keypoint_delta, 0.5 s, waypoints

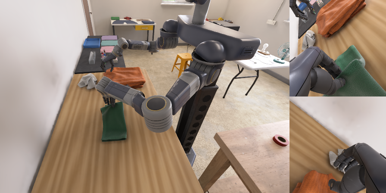R -271 524 979, -9 100 -2, -97 -9 -21, 30, tips 15 25 124, 21 69 125, 4 69 125, -12 70 122, -27 71 109. L -170 560 624, 0 100 0, 18 0 -98, 3, tips 15 -35 125, 18 -53 126, 3 -53 125, -13 -49 122, -28 -49 109. Base. Camera 1507, 2 62 78, 100 -4 0

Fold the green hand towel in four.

R500500500496500499505500501t500500500i500501500m500500500r500499500l500500500 L500445499500500505501500496t504469487i501519492m501508496r501501499l500500500 B500500500
